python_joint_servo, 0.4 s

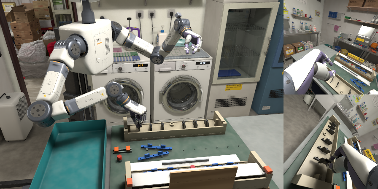R joints 9 54 -23 129 32 -69 22, 466 -254 76, 12 -12 -99, 92 38 6, 0, tips 15 37 125, 17 50 125, 6 45 65, -10 42 58, -22 41 52. L joints 55 21 -22 99 61 -75 49, 622 43 374, 0 -78 -62, -98 12 -15, 8, tips 15 -30 125, 15 -63 126, 6 -43 74, -10 -41 66, -21 -39 60. Torso joints 778. Camera 834 -1050 717, -36 80 -47, 92 40 -1
right.servo_j([0.162, 0.950, -0.406, 2.259, 0.564, -1.205, 0.379])
right.gripper.move(0.000)
right.move_thumb(0.015, 0.037, 0.125)
right.move_index(0.017, 0.050, 0.125)
right.move_middle(0.006, 0.045, 0.065)
right.move_ring(-0.010, 0.042, 0.058)
right.move_little(-0.022, 0.041, 0.052)
left.servo_j([0.963, 0.361, -0.377, 1.734, 1.059, -1.301, 0.862])
left.gripper.move(0.008)
left.move_thumb(0.015, -0.030, 0.125)
left.move_index(0.015, -0.063, 0.126)
left.move_middle(0.006, -0.043, 0.074)
left.move_ring(-0.010, -0.041, 0.066)
left.move_little(-0.021, -0.039, 0.060)
torso.move(0.778)

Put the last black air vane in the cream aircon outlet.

right.servo_j([0.136, 0.939, -0.417, 2.236, 0.534, -1.168, 0.374])
right.move_thumb(0.017, 0.046, 0.122)
right.move_index(0.017, 0.048, 0.123)
right.move_ring(-0.010, 0.041, 0.058)
right.move_little(-0.021, 0.041, 0.052)
left.move_middle(0.006, -0.044, 0.074)
